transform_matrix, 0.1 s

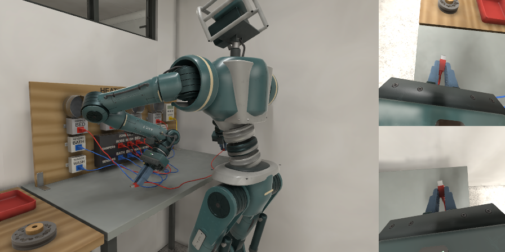R 348 -390 877, 20 -53 -82, -93 -36 0, 14. L 212 304 875, 1 70 -71, 100 -1 0, 14. Base. Camera -494 762 1188, 70 -70 -13, -71 -71 2
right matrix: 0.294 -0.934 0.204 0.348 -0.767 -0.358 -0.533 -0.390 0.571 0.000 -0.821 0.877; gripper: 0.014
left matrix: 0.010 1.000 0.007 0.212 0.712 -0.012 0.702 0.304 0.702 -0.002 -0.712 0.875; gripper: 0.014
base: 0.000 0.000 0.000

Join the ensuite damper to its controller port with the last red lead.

right matrix: 0.417 -0.862 0.290 0.365 -0.707 -0.507 -0.492 -0.348 0.571 0.000 -0.821 0.888; gripper: 0.000
left matrix: 0.101 0.990 0.101 0.236 0.696 -0.143 0.703 0.289 0.710 -0.001 -0.704 0.897; gripper: 0.000
